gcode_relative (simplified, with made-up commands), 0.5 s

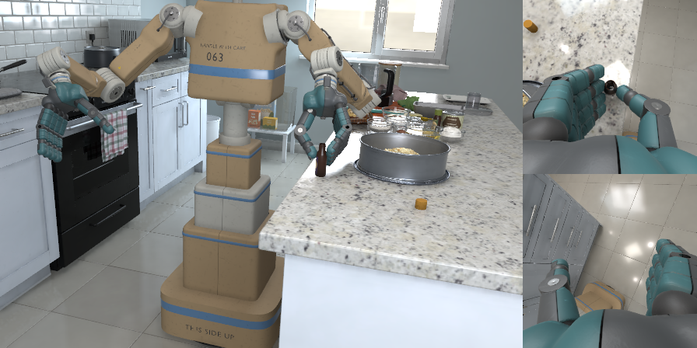R 647 -262 939, 38 53 -76, 35 -84 -41, 156, tips 0 -96 181, 43 93 184, 14 93 184, -14 93 184, -43 93 184. L 609 447 980, 59 12 -80, 19 -98 -1, 20, tips 0 26 181, 43 -20 184, 14 -20 184, -14 -20 184, -43 -20 184. Camera 1873 639 1324, -92 -26 -31, -28 96 4

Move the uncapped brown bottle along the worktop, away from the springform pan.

T1 G91 G1 X0.1 Y-0.5 Z-0.2
T2 G91 G1 X3.0 Y0.3 Z-3.8 A0.0 B0.0 C0.0 S3.0
T2 M100 (thumb) 0.0 -9.9 -4.9
T2 M100 (index) 0.0 5.6 -1.9
T2 M100 (middle) 0.0 5.6 -1.9
T2 M100 (ring) 0.0 5.6 -1.9
T2 M100 (little) 0.0 5.6 -1.9
